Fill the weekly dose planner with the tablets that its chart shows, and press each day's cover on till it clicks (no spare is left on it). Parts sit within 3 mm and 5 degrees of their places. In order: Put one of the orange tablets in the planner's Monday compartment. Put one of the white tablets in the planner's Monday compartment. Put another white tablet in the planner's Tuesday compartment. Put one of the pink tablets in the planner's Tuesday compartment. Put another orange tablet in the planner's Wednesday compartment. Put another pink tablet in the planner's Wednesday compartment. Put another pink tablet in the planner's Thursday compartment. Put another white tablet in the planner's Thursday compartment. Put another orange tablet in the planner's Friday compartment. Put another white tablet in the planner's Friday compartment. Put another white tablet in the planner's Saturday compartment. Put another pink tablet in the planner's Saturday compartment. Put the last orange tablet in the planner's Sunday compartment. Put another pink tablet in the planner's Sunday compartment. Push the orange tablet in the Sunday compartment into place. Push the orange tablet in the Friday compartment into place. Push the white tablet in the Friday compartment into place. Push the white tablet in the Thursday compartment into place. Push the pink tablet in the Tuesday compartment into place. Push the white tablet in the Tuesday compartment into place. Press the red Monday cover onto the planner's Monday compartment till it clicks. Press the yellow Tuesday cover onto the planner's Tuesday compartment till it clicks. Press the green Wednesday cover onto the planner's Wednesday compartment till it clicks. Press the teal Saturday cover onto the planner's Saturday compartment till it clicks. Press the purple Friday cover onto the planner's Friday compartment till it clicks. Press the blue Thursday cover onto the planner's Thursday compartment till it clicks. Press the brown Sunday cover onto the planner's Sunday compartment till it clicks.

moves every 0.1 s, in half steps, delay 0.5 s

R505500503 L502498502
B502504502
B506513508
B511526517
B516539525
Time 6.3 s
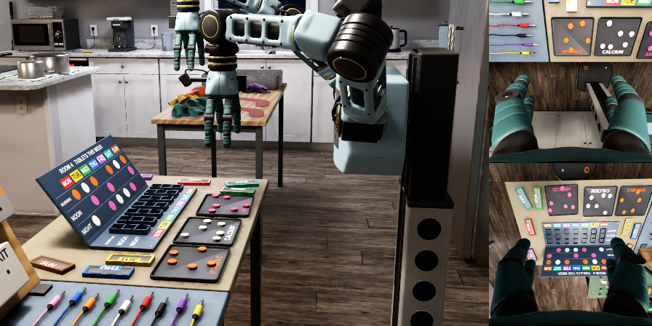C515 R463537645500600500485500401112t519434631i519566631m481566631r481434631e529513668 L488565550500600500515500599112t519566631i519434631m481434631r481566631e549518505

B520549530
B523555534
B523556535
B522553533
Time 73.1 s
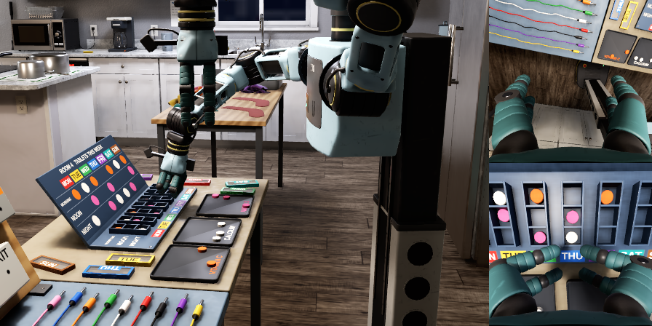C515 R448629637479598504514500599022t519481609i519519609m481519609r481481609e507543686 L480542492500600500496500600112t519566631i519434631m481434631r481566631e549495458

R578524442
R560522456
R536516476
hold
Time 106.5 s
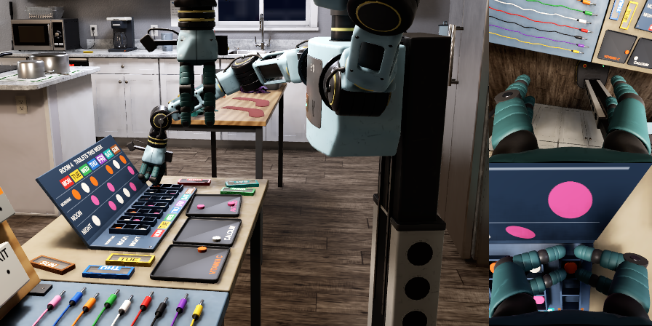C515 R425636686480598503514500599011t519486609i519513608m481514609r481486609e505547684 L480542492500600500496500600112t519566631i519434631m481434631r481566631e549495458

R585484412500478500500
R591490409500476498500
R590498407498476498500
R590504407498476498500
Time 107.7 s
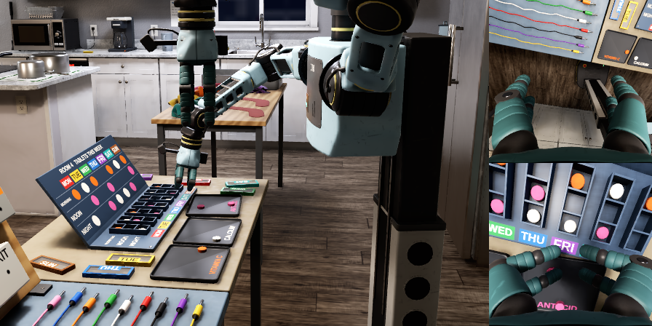C515 R453630656479598498488499599022t519481609i519519609m481519609r481481609e522542695 L480542492500600500496500600112t519566631i519434631m481434631r481566631e548495458

R502498500
R502500500
R500510498
R500522498
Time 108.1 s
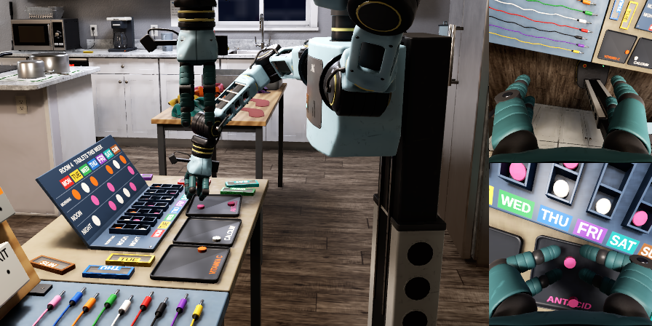C515 R462634647480598497480499598022t519481609i519519609m481519609r481481609e522543694 L480542492500600500496500600112t519566631i519434631m481434631r481566631e548495458

R500528500
R500526500t500505500i500495500m500495500r500505500
R502520500
R502514500t500505500i500495500m500495500r500505500
Rt500501500i500499500m500499500r500501500
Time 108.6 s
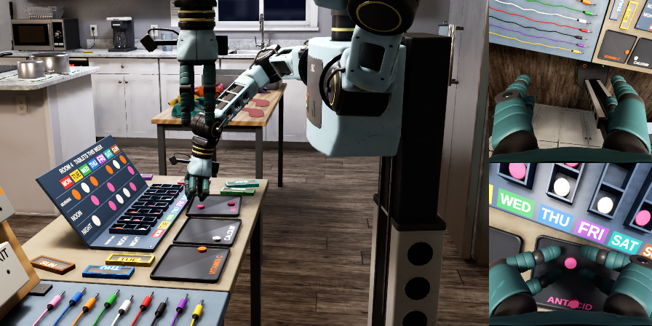C515 R462636647480598496480500598022t519481609i519519609m481519609r481481609e521543694 L480542492500600500496500600112t519566631i519434631m481434631r481566631e548495458

Rt500502499i500497498m500497498r500503498
Rt500502499i500496498m500496498r500504498
Rt500502499i500496498r500504498
Rt500502499r500504498
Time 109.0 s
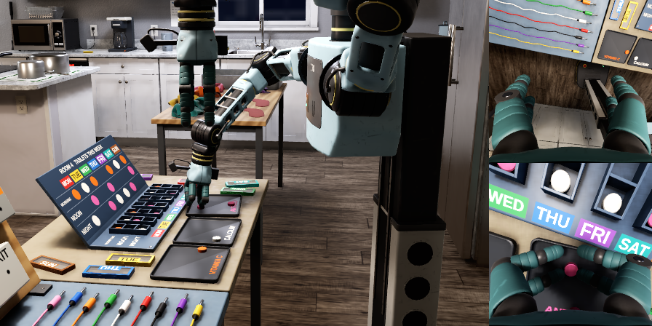C515 R462640647480598496480500598013t519485609i519515609m481515609r481485609e519544693 L480542492500600500496500600112t519566631i519434631m481434631r481566631e548495458

R502498500
R502490500
R500478502
R494466511500504500500
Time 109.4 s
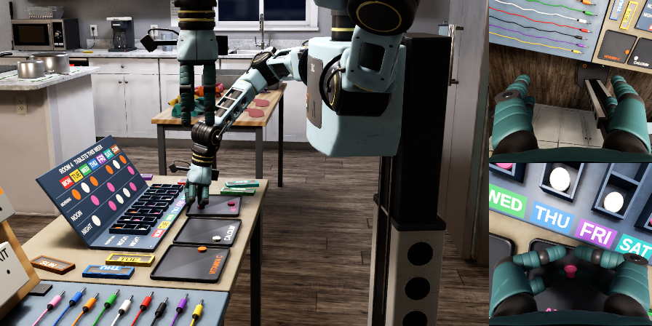C515 R462641647480598496480500598008t519488608i519511608m481513608r481487608e519545693 L480542492500600500496500600112t519566631i519434631m481434631r481566631e549495458

R485458524500508500500
R467456546500514500500
R449458566500518500500
R436466583500522502500
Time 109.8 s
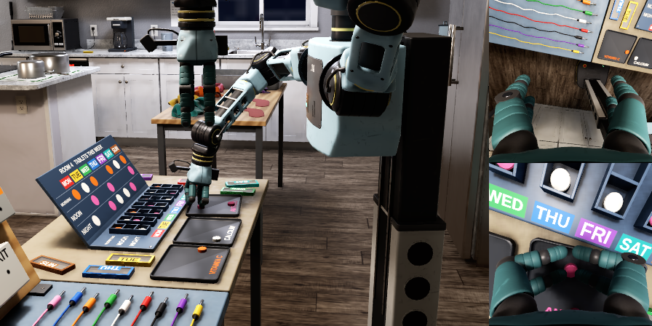C515 R462640646480598496480500598005t519489607i519510607m481514609r481487608e519545693 L480542492500600500496500600112t519566631i519434631m481434631r481566631e548495458

R431476589500524502500
R430486591500524502500
R430494591500522500500
R430504591500522500500e461500482
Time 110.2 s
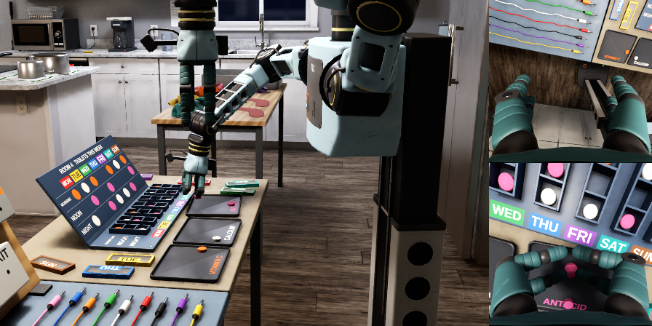C515 R458633652480598497485500599004t519489607i519510607m481514609r481487608e522543695 L480542492500600500496500600112t519566631i519434631m481434631r481566631e549495458

R433514590502522502500
R445520575502520502500
R459524556502516502500
R478524531
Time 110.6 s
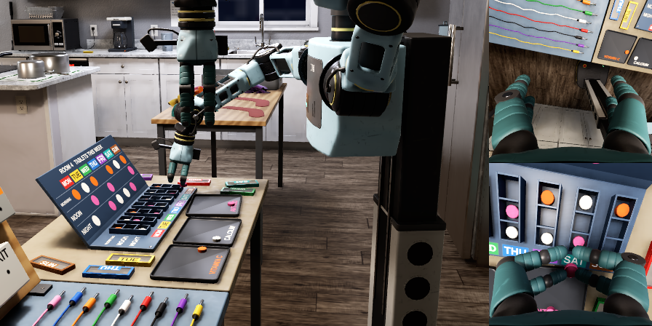C515 R446629667480598500499500600004t519489607i519510607m481514609r481487608e522542694 L480542492500600500496500600112t519566631i519434631m481434631r481566631e548495458

R493522514
R500514502
hold
hold
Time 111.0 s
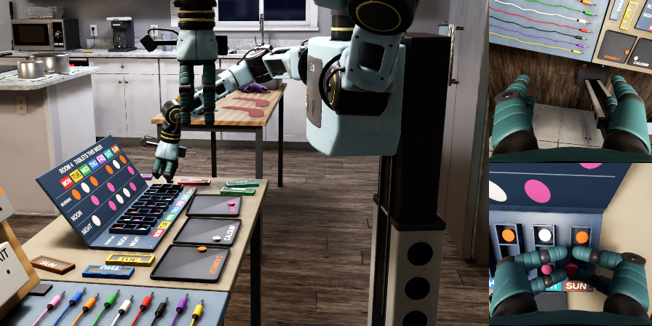C515 R435632682480598502512500599004t519489607i519510607m481514609r481487608e515543691 L480542492500600500496500600112t519566631i519434631m481434631r481566631e549495458

hold
hold
hold
hold
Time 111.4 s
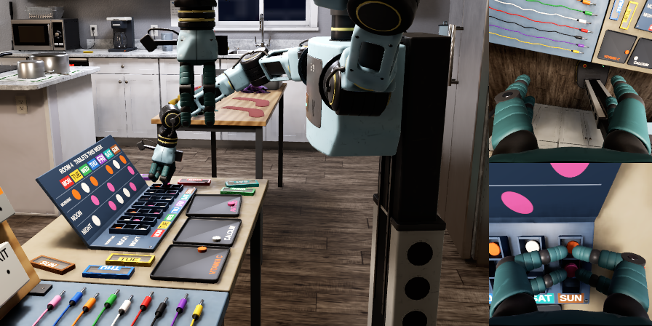C515 R433635685480598503514500599004t519489607i519510607m481514609r481487608e511545689 L480542492500600500496500600112t519566631i519434631m481434631r481566631e549495458

hold
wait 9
R500500500m500495498
R498502500
Rt500499500i500501500m500497498r500502498
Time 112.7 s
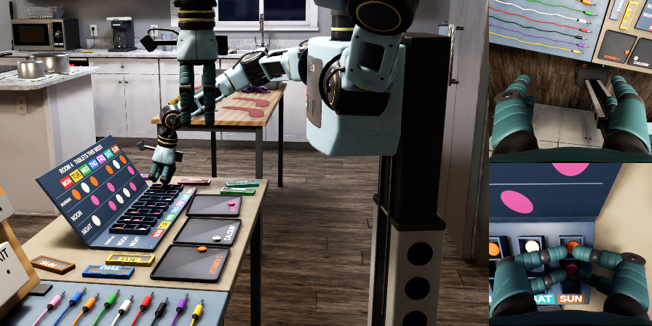C515 R433635685480598503514500599004t519489607i519510607m481514609r481487608e511545689 L480542492500600500496500600112t519566631i519434631m481434631r481566631e549495458

Rt500497501i500503501m500499499r500500499
R502498500t500496502i500505502m500501500r500498501
R502496500t500496502i500505502m500503500r500497501
R502484500t500497501r500497501
R506470499t500496500i500505501m500505500r500495500
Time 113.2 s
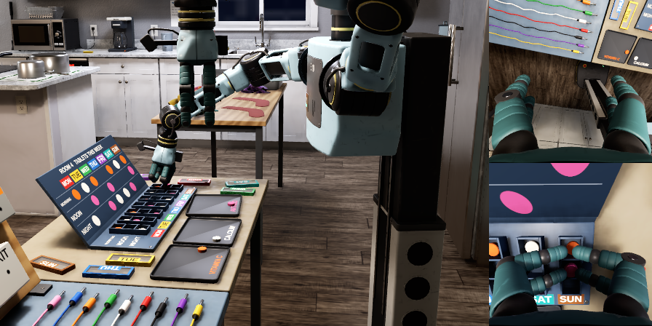C515 R433636685480598503514500599004t519489607i519510607m481513609r481487608e511545689 L480542492500600500496500600112t519566631i519434631m481434631r481566631e549495458

R520454498r500496500
R536442496
R548436494t500499500
R547436492
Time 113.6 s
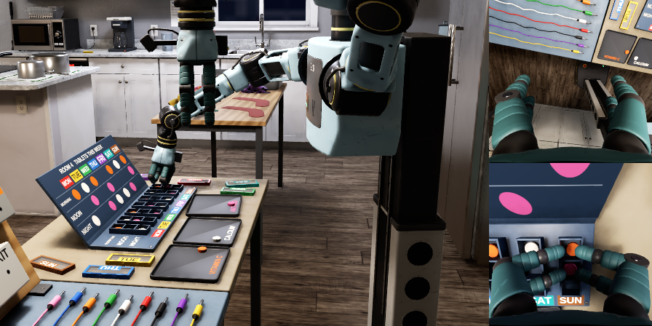C515 R433636685480598503514500599012t519485609i519514608m481514609r481486609e511545689 L480542492500600500496500600112t519566631i519434631m481434631r481566631e549495458

R536456494
hold
R506494499
hold
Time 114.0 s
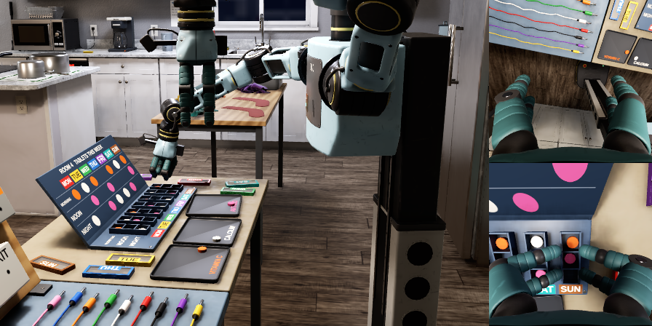C515 R434630685480598503514500599020t519482609i519518609m481518609r481482609e515542691 L480542492500600500496500600112t519566631i519434631m481434631r481566631e549495458

hold
hold
Rt500507507i500501508m500499508r500501508
Rt500520514i500496521m500496520r500504520
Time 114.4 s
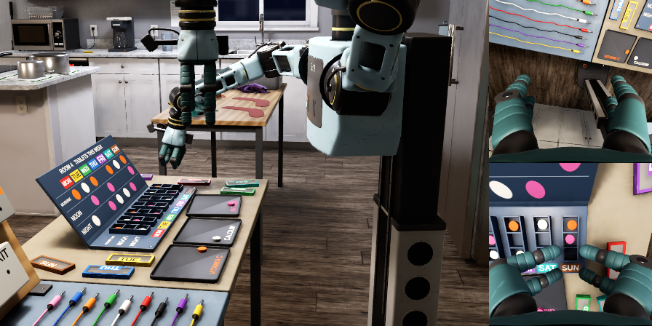C515 R441621684479598503514500599021t519481609i519519609m481519609r481481609e523540695 L480542492500600500496500600112t519566631i519434631m481434631r481566631e548495458

Rt500533513i500493527m500493527r500507527
Rt500541503i500491521m500492522r500508522
Rt500538493m500493511
Ri500492502
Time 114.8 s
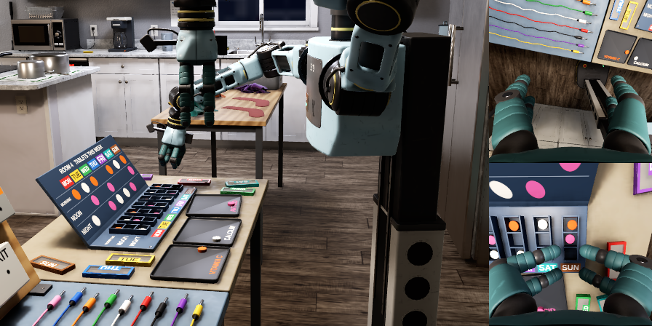C515 R441621684480598503514500599021t519481609i519519609m481519609r481481609e523540695 L480542492500600500496500600112t519566631i519434631m481434631r481566631e549495458

Rt500515490i500490500r500503500
Rt498505495i500484498m500498498r500504497
Rt493498498i500480490m500497490r500502490
Rt487487501i500483476m500501477r500498476
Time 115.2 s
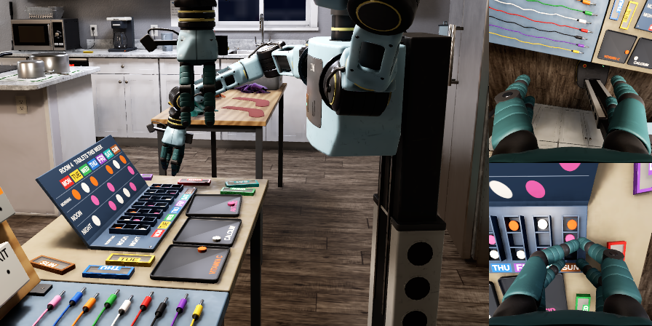C515 R441621684480598503514500599000t519510627i519519637m481515637r481485636e523540695 L480542492500600500496500600112t519566631i519434631m481434631r481566631e549495458

Rt487483502i500485468m500501470r500498471
Rt490485501i500491472m500505477r500495475
Rt495492501i500499486
Rt497496501i500501493r500499493
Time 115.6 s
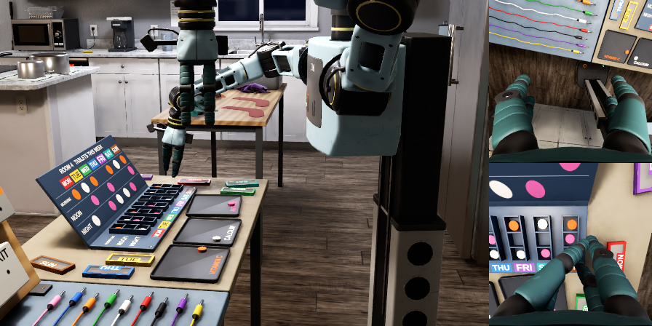C515 R441621684480598503514500599000t518519629i519530641m481510639r481490639e523540695 L480542492500600500496500600112t519566631i519434631m481434631r481566631e549495458

Rt499499501i500501496m500502497r500499498
R498500500i500500497m500501497r500499499
R480510502t499501500
R460522506i500499499
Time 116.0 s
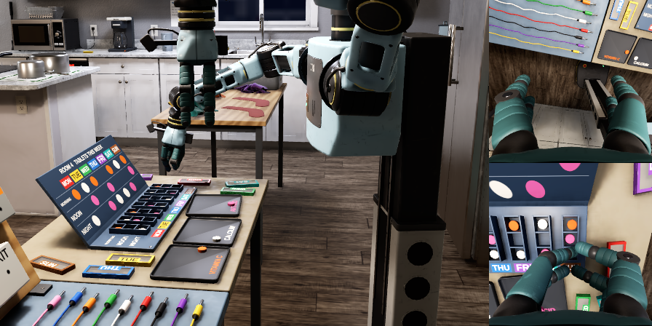C515 R441621684480598503514500599000t504503631i519513614m481509612r481490612e523540695 L480542492500600500496500600112t519566631i519434631m481434631r481566631e549495458

R447534509i500499499
R447536509
R462526506
hold
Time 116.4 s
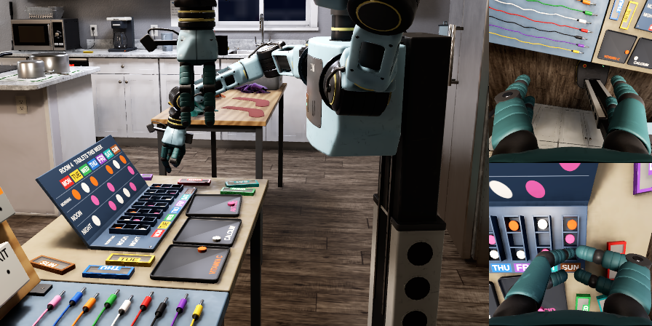C515 R441621684480598503514500599000t502499632i519514607m481512607r481488606e523540695 L480542492500600500496500600112t519566631i519434631m481434631r481566631e549495458

hold
hold
hold
R500516500
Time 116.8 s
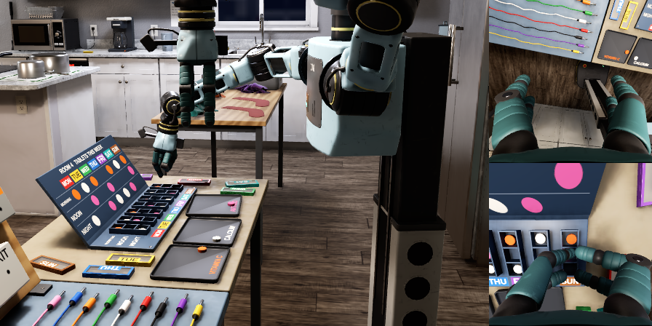C515 R433626685480598503514500599000t502500632i519513606m481513605r481487605e514542691 L480542492500600500496500600112t519566631i519434631m481434631r481566631e549495458

R500530500
R502534500
R502524500
R504512499
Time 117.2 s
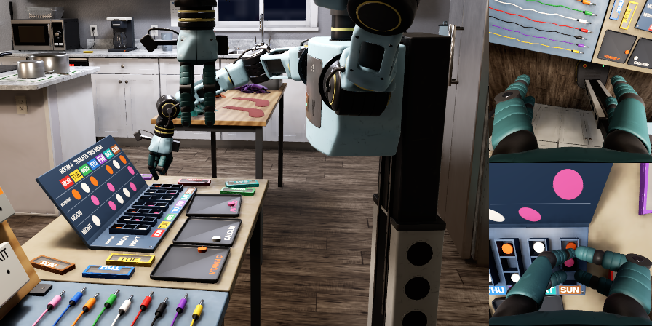C515 R431628686480598503514500599000t502500632i519513606m481513605r481487605e512543690 L480542492500600500496500600112t519566631i519434631m481434631r481566631e549495458

R502504500
R502502498t500501500
R499502496t500501500
R499502494
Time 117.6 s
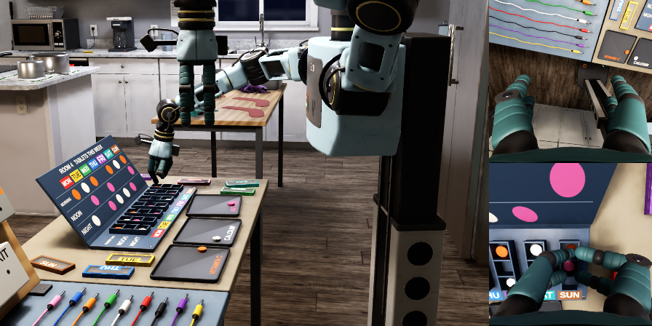C515 R431632686480598503514500599000t502500632i519513606m481513605r481487605e511544689 L480542492500600500496500600112t519566631i519434631m481434631r481566631e549495458

hold
R501500496
Rt500498501
R502496498t499497502
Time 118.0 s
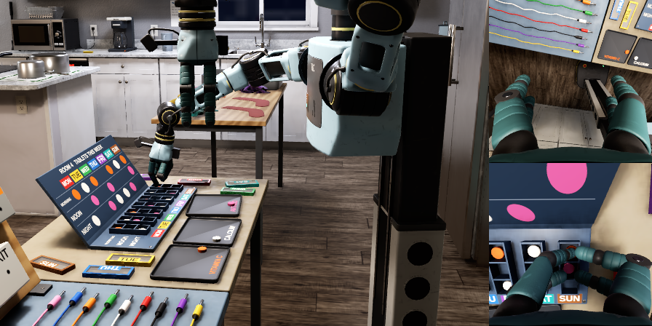C515 R431633686480598503514500599000t502501632i519513606m481513605r481487605e510545688 L480542492500600500496500600112t519566631i519434631m481434631r481566631e549495458

R502490500
R502478500t500496502e505484503
R502466498
R500464482t500500499
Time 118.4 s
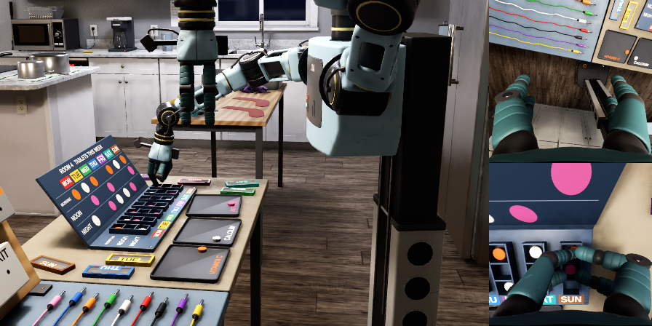C515 R430633685480598503514500599000t502503631i519513606m481513605r481487605e510545688 L480542492500600500496500600112t519566631i519434631m481434631r481566631e549495458

R498472462t500501499
R493480432
R490486408
R489492392
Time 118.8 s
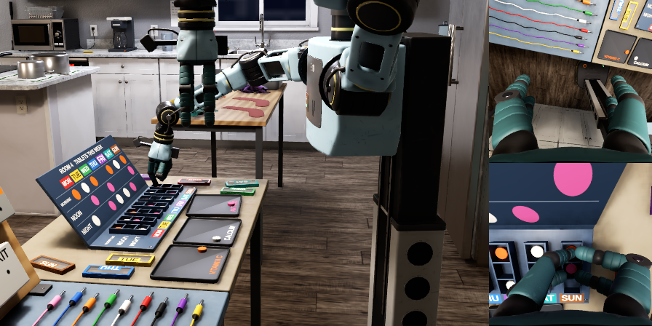C515 R430632685480598503514500599000t501500633i519513606m481513605r481487605e510544688 L480542492500600500496500600112t519566631i519434631m481434631r481566631e549495458

R489498392
R492504408
R495508429
R499508459
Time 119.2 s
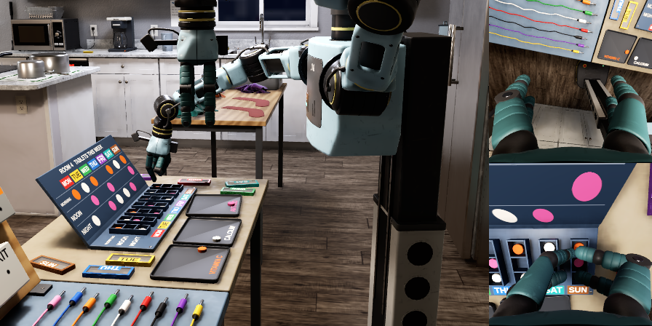C515 R430627679480598503514500599000t501500632i519513606m481513605r481487605e510542688 L480542492500600500496500600112t519566631i519434631m481434631r481566631e549495458

hold
hold
hold
hold
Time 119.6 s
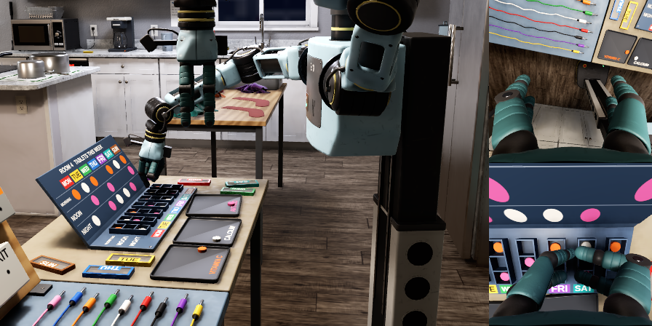C515 R427626661480598503514499599000t501500632i519513606m481513605r481487605e504542684 L480542492500600500496500600112t519566631i519434631m481434631r481566631e549495458

hold
hold
R500500502
hold
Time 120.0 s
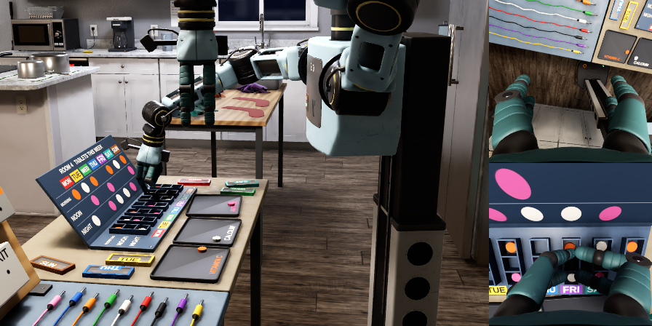C515 R427627656480598503514500599000t501500632i519513606m481513605r481487605e502543682 L480542492500600500496500600112t519566631i519434631m481434631r481566631e549495458

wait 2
R504514499
R503530497
R503534497
R502524498
R502512500
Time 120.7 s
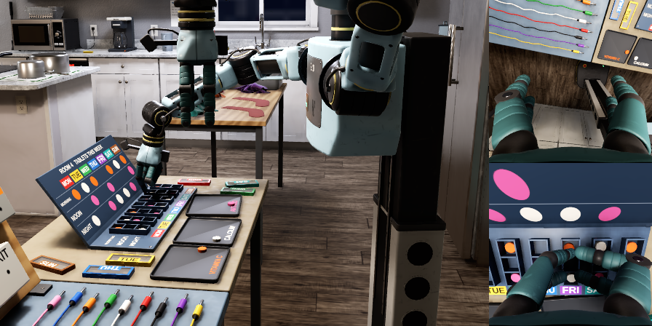C515 R427628657480598503514500599000t501500632i519513606m481513605r481487605e502543682 L480542492500600500496500600112t519566631i519434631m481434631r481566631e549495458

R502504502
R501502504
R499502506
R499502506
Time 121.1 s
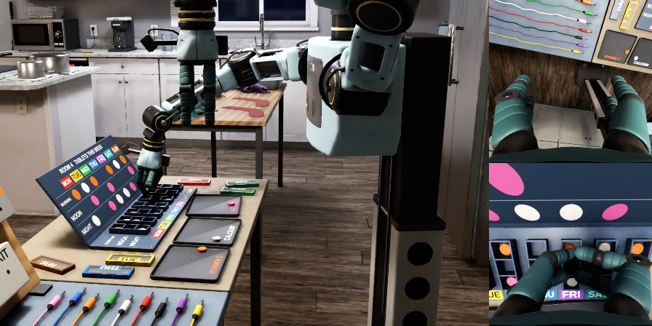C515 R427631656480598503514500599000t501500632i519513606m481513605r481487605e501544681 L480542492500600500496500600112t519566631i519434631m481434631r481566631e549495458

R499502506
hold
Rt500498501
R500498502
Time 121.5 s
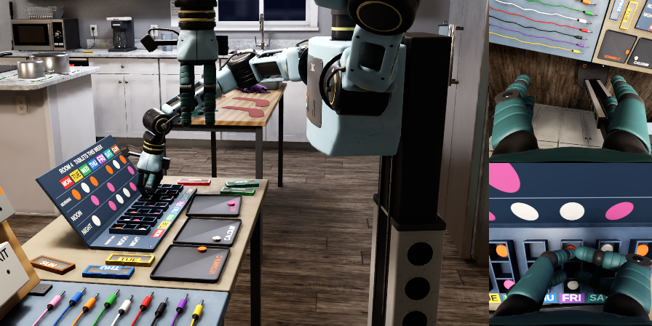C515 R427633656480598503514500599000t501501632i519513606m481513605r481487605e501545681 L480542491500600500496500600112t519566631i519434631m481434631r481566631e549495458

R500490502e500490500
R500478502e503486503
R504466501e508482509
R518466498t500501500e516484515
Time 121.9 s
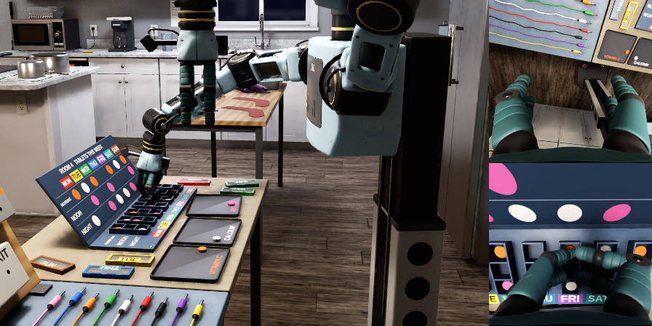C515 R426633657480598503514500599000t501501632i519513606m481513605r481487605e501545681 L480542491500600500496500600112t519566631i519434631m481434631r481566631e549495458

R536470494e525484523
R561482491e535484531
R579490489e544490535
R579500489
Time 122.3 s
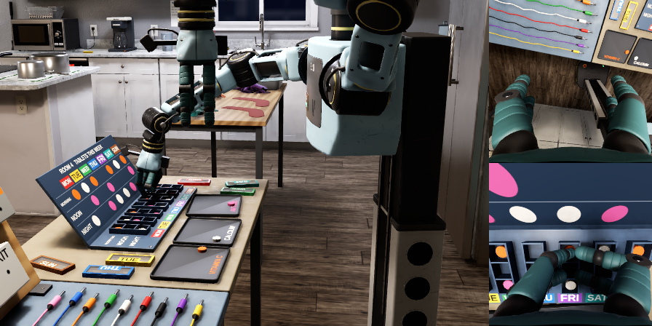C515 R426632657480598503514500599000t501500633i519513606m481513605r481487605e501544681 L480542492500600500496500600112t519566631i519434631m481434631r481566631e549495458

R563506490
R538508494
R518506498
hold
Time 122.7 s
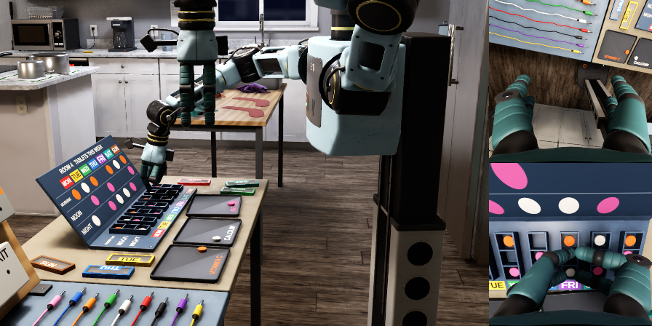C515 R431627656479598503514500599000t501501633i519513606m481513605r481487605e505541685 L480542492500600500496500600112t519566631i519434631m481434631r481566631e549495458

hold
hold
R502516500
R502530500
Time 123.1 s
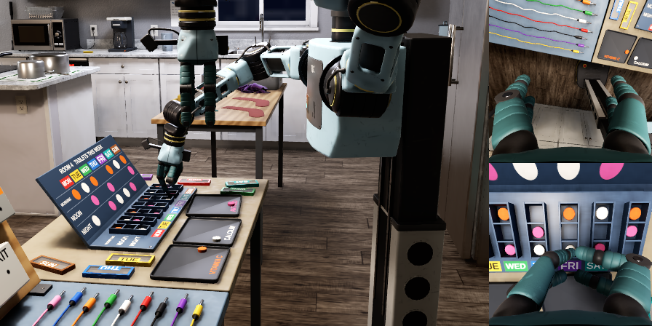C515 R442627655479598503514500599000t501501633i519513606m481513605r481487605e512541690 L480542492500600500496500600112t519566631i519434631m481434631r481566631e549496458

R500534500
R500526500
hold
R502506500
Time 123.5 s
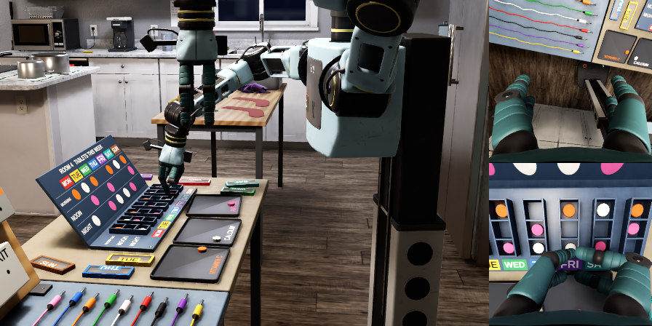C515 R443628655480598503514500599000t501501633i519513606m481513605r481487605e512541690 L480542492500600500496500600112t519566631i519434631m481434631r481566631e549496458

R502504498t500498500
R500504498
R498502498
R496502499t500497501
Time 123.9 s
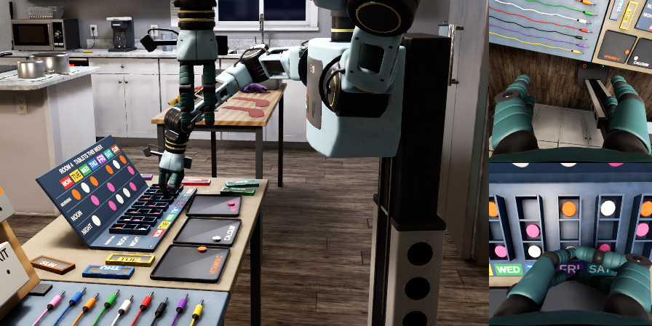C515 R443633655480598503514500599000t501501633i519513606m481513605r481487605e511542689 L480542492500600500496500600112t519566631i519434631m481434631r481566631e549496458

hold
Rt500497501
R502498500t500496501
R502490500
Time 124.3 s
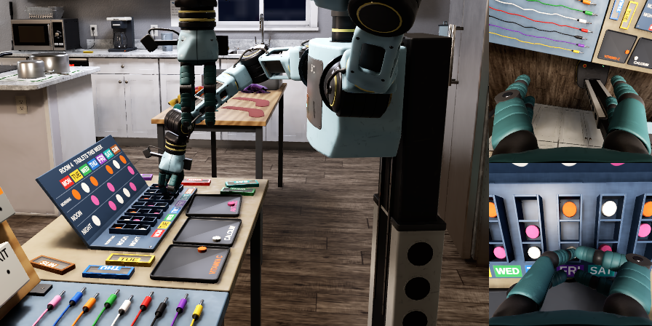C515 R442633654480598503514500599000t501502631i519513606m481513605r481487605e510542689 L480542491500600500496500600112t519566631i519434631m481434631r481566631e549496458

R500478500t500497501
R502466498t499500500
R501466485t500502500
R500472471
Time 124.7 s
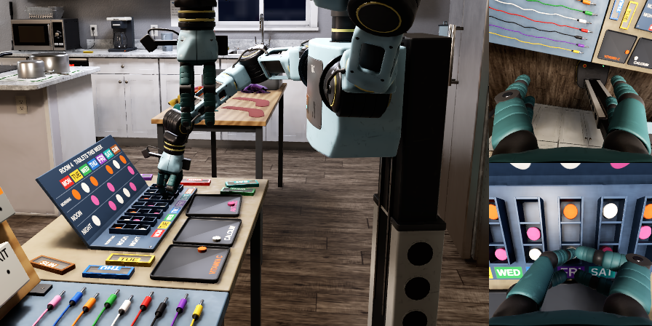C515 R442633654480598503514500599000t501502632i519513606m481513605r481487605e510543688 L480542491500600500496500600112t519566631i519434631m481434631r481566631e548496458

R499484449
R498492433
R498500433
R499504447
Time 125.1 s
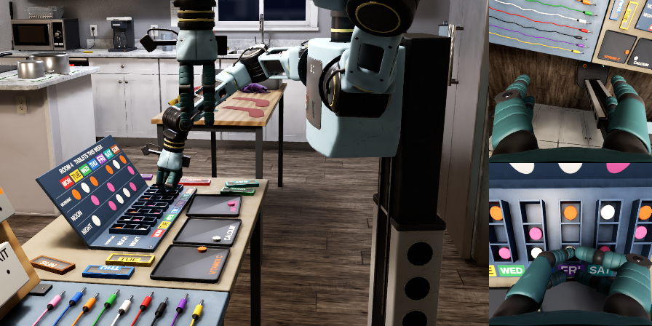C515 R441630654480598503514500599000t501498633i519513606m481513605r481487605e511542689 L480542492500600500496500600112t519566631i519434631m481434631r481566631e549496458

R500504469
R501502485
R502500498
hold
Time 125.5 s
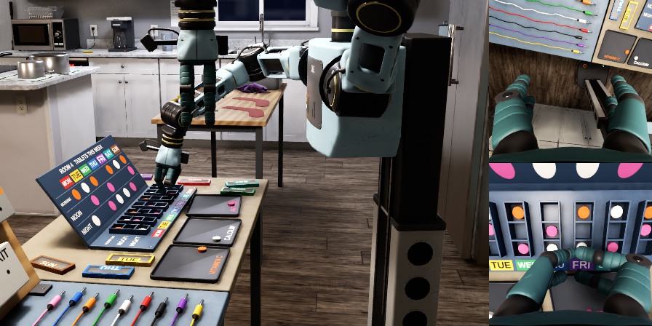C515 R441627647480598503514500599000t501500632i519513606m481513605r481487605e508541687 L480542492500600500496500600112t519566631i519434631m481434631r481566631e549496458

hold
R500516500
R500532500
R502536502
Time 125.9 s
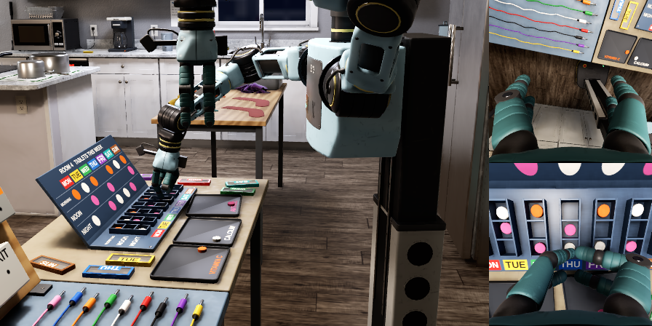C515 R441627640480598503514500599000t501500632i519513606m481513605r481487605e504542684 L480542491500600500496500600112t519566631i519434631m481434631r481566631e549496458

R502526502
R502512502e495498495
hold
R502504502
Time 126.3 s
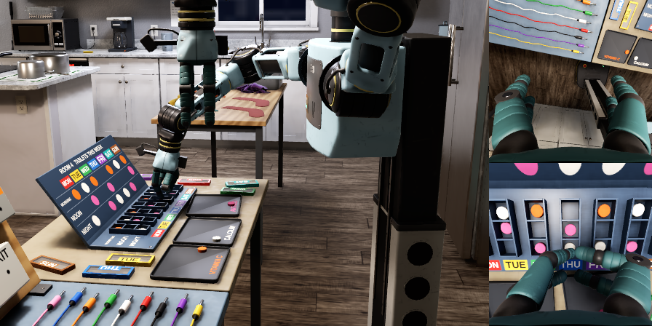C515 R440628640480598503514500599000t501500632i519513606m481513605r481487605e504542684 L480542492500600500496500600112t519566631i519434631m481434631r481566631e549496458

R498504502
hold
R497502503t500498501
Rt500497501
